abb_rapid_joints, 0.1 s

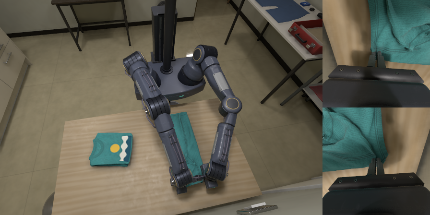R joints -13 87 -19 36 0 61 -77, 658 -75 19, 0 1 -100, 100 -2 0, 3. L joints 7 96 61 34 -87 78 -60, 663 74 16, 0 0 -100, -100 1 0, 5. Torso joints 579. Base. Camera 740 -195 969, -51 11 -85, 19 98 1
T_ROB_R: MoveAbsJ [-13.4,86.8,-18.8,36.4,-0.4,61.2,-77.1], vmax, fine, tool0;
T_ROB_R: g_MoveTo 2.8;
T_ROB_L: MoveAbsJ [6.9,95.8,60.8,34.1,-86.9,78.0,-60.4], vmax, fine, tool0;
T_ROB_L: g_MoveTo 4.5;
Set_torso [578.6];
Set_base [0.0,0.0,0.0];

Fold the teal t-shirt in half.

T_ROB_R: MoveAbsJ [-13.4,86.8,-19.3,35.2,0.3,62.8,-73.5], vmax, fine, tool0;
T_ROB_R: g_MoveTo 38.0;
T_ROB_L: MoveAbsJ [7.0,96.0,60.7,34.0,-86.9,77.9,-60.4], vmax, fine, tool0;
T_ROB_L: g_MoveTo 6.0;
Set_base [0.0,-0.2,0.0];
